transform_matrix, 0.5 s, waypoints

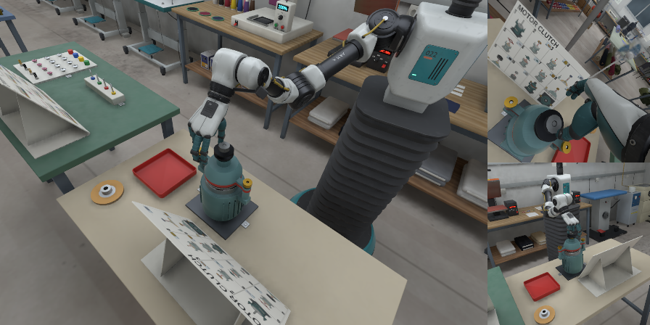R 601 -463 303, 0 0 -100, 100 -4 0, 74, tips 12 -1 124, 24 88 125, 6 88 125, -10 40 66, -21 39 60. Base. Camera 1013 -184 770, -64 -28 -71, -47 88 8
matrix: 0.036 0.999 -0.004 0.601 0.999 -0.036 0.000 -0.463 0.000 -0.004 -1.000 0.303; gripper: 0.074; thumb: 0.012 -0.001 0.124; index: 0.024 0.088 0.125; middle: 0.006 0.088 0.125; ring: -0.010 0.040 0.066; little: -0.021 0.039 0.060
base: 0.000 0.000 0.000

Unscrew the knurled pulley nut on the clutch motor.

matrix: 0.036 0.999 0.001 0.617 0.999 -0.036 -0.002 -0.437 -0.002 0.001 -1.000 0.303; gripper: 0.063; thumb: 0.018 0.010 0.124; middle: 0.007 0.088 0.125
base: 0.000 0.000 0.001
